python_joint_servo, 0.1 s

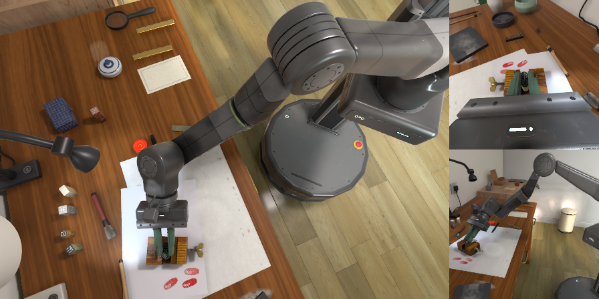R joints 48 80 52 -108 -55 -121, 705 -427 69, 75 33 -57, 41 -91 0, 16. Torso joints 490. Camera 636 -343 746, -31 -7 -95, -38 92 6
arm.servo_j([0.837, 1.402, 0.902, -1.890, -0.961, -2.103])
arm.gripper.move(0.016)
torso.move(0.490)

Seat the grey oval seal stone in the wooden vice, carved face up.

arm.servo_j([0.837, 1.413, 0.899, -1.884, -0.958, -2.112])
arm.gripper.move(0.000)
